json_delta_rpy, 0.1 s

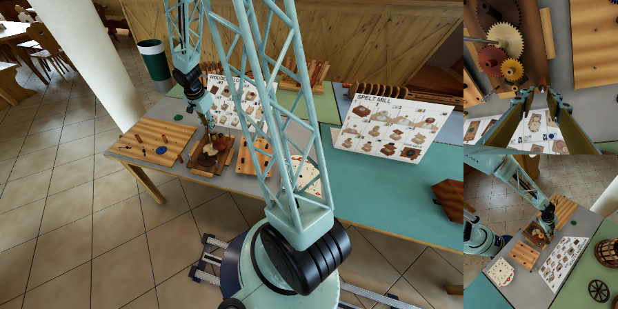R 735 -66 70, 11 -21 -97, 91 42 1, 36. Base. Head -30 50. Camera 47 172 671, 55 -32 -77, -50 -87 0

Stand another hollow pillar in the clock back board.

{"arm": {"position": {"x": 0.4, "y": 0.2, "z": 11.8}}}
